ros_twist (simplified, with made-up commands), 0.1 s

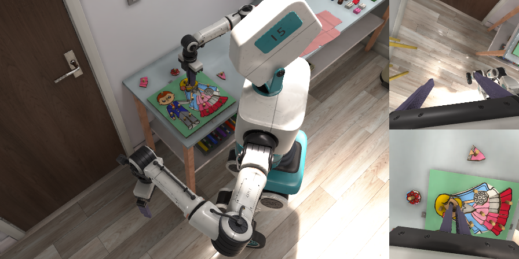R 437 -293 49, -1 0 -100, -84 54 0, 10. L 349 404 267, 0 0 -100, 0 -100 0, 128. Base. Camera 84 754 1304, 17 -52 -84, -96 -28 -2

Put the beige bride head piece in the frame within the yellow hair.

right_twist: {linear: {x: 0.000, y: 0.003, z: -0.012}, angular: {x: 0.00, y: 0.00, z: 0.00}}
right_gripper: {position: 0.000}
left_twist: {linear: {x: 0.000, y: 0.000, z: 0.000}, angular: {x: 0.00, y: 0.00, z: 0.00}}
left_gripper: {position: 0.128}
cmd_vel: {linear: {x: 0.000, y: 0.000}, angular: {z: 0.00}}
